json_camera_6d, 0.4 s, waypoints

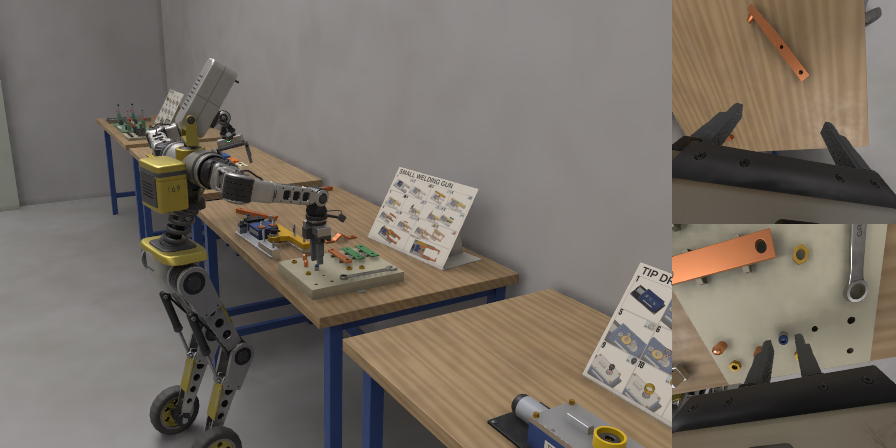R -61 113 2097, 0 95 30, 47 26 -84, 30. L -432 -264 2838, 25 93 27, -97 24 9, 110. Base. Camera 1664, 0 -95 -30
{"right": {"position": [-0.061, 0.113, 2.097], "rotation": [0.883, -0.145, 0.447, 0.470, 0.263, -0.843], "gripper": 0.030}, "left": {"position": [-0.432, -0.264, 2.838], "rotation": [-0.018, 0.284, -0.959, -0.967, 0.239, 0.089], "gripper": 0.110}, "base": [0.000, 0.000, 0.000]}

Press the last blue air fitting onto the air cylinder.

{"right": {"position": [-0.061, 0.136, 2.104], "rotation": [0.882, -0.144, 0.448, 0.470, 0.262, -0.843], "gripper": 0.030}, "left": {"position": [-0.432, -0.264, 2.838], "rotation": [-0.018, 0.284, -0.959, -0.967, 0.239, 0.089], "gripper": 0.110}, "base": [0.000, 0.000, 0.000]}
